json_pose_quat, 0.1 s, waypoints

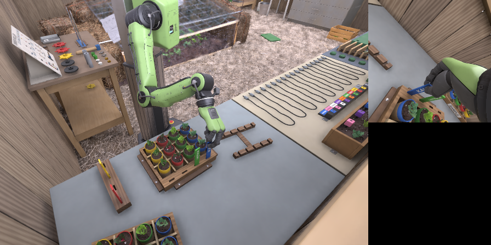R 555 -415 947, -4 -28 -96, 88 -46 10, 1, tips 15 37 124, 24 52 125, 6 54 125, -10 43 56. Base. Camera 711 -844 1485, -38 61 -69, 86 52 -2
{"arm": {"position": [0.555, -0.415, 0.947], "rotation": [0.111, 0.849, 0.509, -0.091], "gripper": 0.001, "thumb": [0.015, 0.037, 0.124], "index": [0.024, 0.052, 0.125], "middle": [0.006, 0.054, 0.125], "ring": [-0.010, 0.043, 0.056]}, "base": [0.000, 0.000, 0.000]}

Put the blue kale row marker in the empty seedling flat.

{"arm": {"position": [0.555, -0.415, 0.949], "rotation": [0.112, 0.849, 0.509, -0.091], "gripper": 0.007, "thumb": [0.015, 0.034, 0.124], "index": [0.024, 0.056, 0.126], "middle": [0.006, 0.058, 0.125]}}
